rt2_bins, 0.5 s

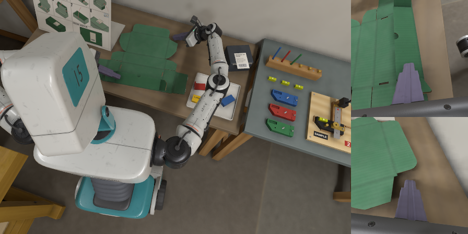R 718 -149 23, 33 69 -64, 90 -43 0, 0. L 418 96 32, 16 -66 -74, -97 2 -23, 0. Base. Camera -96 -227 929, 37 1 -93, 15 -99 5

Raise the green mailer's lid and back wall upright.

0 132 165 135 128 128 128 255 128 128 128 128 128 128 255 128 128 128
